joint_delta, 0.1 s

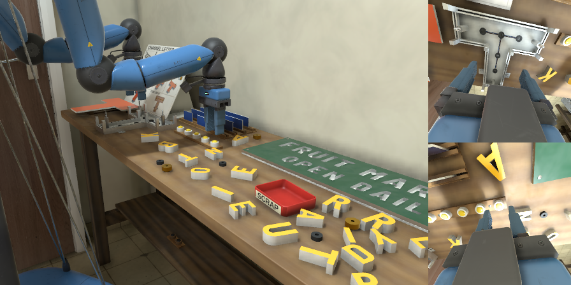R joints 43 1 103 0 -104 -12, 346 -462 59, 0 0 -100, -50 -86 0, 38. L joints -39 24 82 0 -106 9, 468 -93 113, 0 0 -100, -50 -87 0, 94. Torso joints 743. Base. Camera -595 -892 360, 86 40 -32, 41 -91 -1

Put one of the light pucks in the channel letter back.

R498498494500509502500 B500500500
